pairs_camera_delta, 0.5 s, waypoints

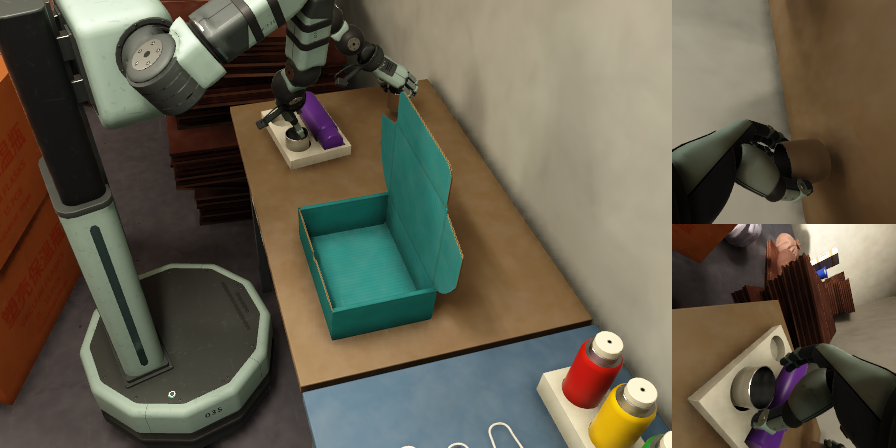R -95 -230 1433, 28 58 76, -40 -65 65, 68, tips 12 -1 104, 20 80 105, 5 80 105, -8 34 56. L 155 -329 1545, 26 27 93, -87 -36 35, 51, tips 13 -7 105, 18 -71 106, 3 -71 106, -11 -68 102. Base. Camera 1673, 1 -71 -71

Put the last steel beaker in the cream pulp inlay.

R: position x=+6 y=-20 z=-19 rotation rx=+1.8 ry=+5.8 rz=+22.4 grip=+12 thumb thumb_x=+0 thumb_y=-9 thumb_z=-1 index index_x=+0 index_y=+9 index_z=-1 middle middle_x=+0 middle_y=+10 middle_z=+0 ring ring_x=+0 ring_y=+0 ring_z=-1 | L: rotation rx=+0.0 ry=-0.1 rz=+0.1 grip=-15 thumb thumb_x=-1 thumb_y=-6 thumb_z=+0 index index_x=+0 index_y=+3 index_z=-1 middle middle_x=+1 middle_y=+2 middle_z=+0 ring ring_x=+0 ring_y=+0 ring_z=+0 | base forward=+0 left=+0 turn_left=+0.0
